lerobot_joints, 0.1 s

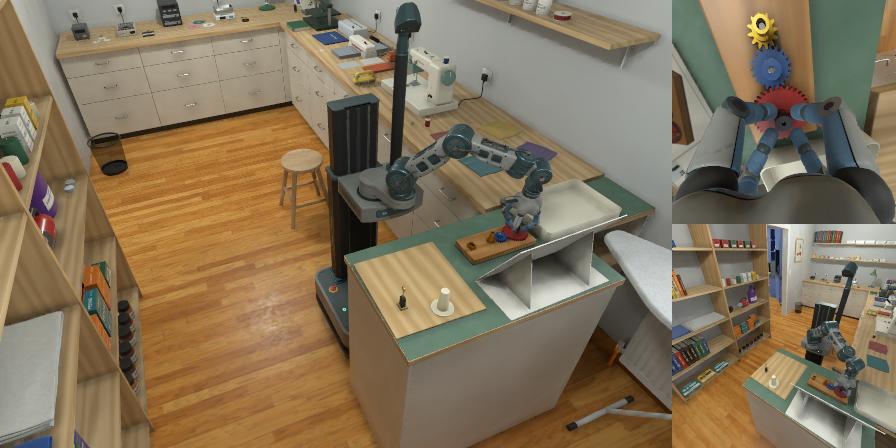R joints -13 -29 38 73 -17 73 -65, 519 369 956, -12 0 -99, -55 83 7, 32, tips 0 -25 157, 25 0 157, 0 25 157, -25 0 157. Torso joints 588. Base. Camera 1497 -742 2070, -72 28 -63, 39 92 -3
{"j1.pos": -13.1, "j2.pos": -29.5, "j3.pos": 37.8, "j4.pos": 73.4, "j5.pos": -16.9, "j6.pos": 73.2, "j7.pos": -64.8, "grip.pos": 20, "thumb_x.pos": 0.0, "thumb_y.pos": -25.5, "thumb_z.pos": 157.3, "index_x.pos": 25.3, "index_y.pos": 0.0, "index_z.pos": 157.3, "middle_x.pos": 0.0, "middle_y.pos": 25.3, "middle_z.pos": 157.2, "ring_x.pos": -24.9, "ring_y.pos": 0.0, "ring_z.pos": 157.3, "t1.pos": 587.6, "forward.pos": 0.0, "left.pos": 0.0, "turn_left.pos": 0.0}

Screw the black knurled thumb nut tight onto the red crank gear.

{"j1.pos": -8.6, "j2.pos": -34.7, "j3.pos": 39.9, "j4.pos": 70.1, "j5.pos": -19.3, "j6.pos": 74.1, "j7.pos": -89.7, "grip.pos": 20, "thumb_x.pos": 0.0, "thumb_y.pos": -25.6, "thumb_z.pos": 157.3, "index_x.pos": 25.3, "index_y.pos": 0.0, "index_z.pos": 157.2, "middle_x.pos": 0.0, "middle_y.pos": 24.7, "middle_z.pos": 157.1, "ring_x.pos": -24.5, "ring_y.pos": 0.0, "ring_z.pos": 157.2, "t1.pos": 587.7, "forward.pos": 0.0, "left.pos": 0.0, "turn_left.pos": 0.0}
